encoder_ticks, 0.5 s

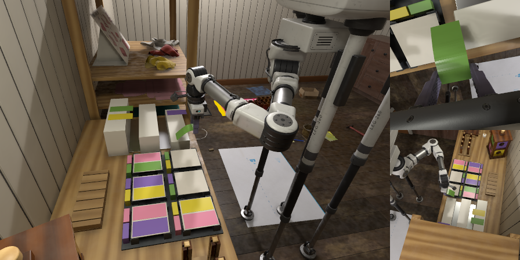R joints -67 80 87 135 -85 -98 -67, 584 -2 134, 0 -1 -100, 0 -100 1, 50. Torso joints 666. Base. Camera 753 798 659, -18 -82 -55, -98 19 4
1283,2958,3041,3578,1083,929,1288,50,666,0,0,2048

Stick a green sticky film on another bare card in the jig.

1079,2962,3068,3523,1105,954,1544,45,665,0,0,2048
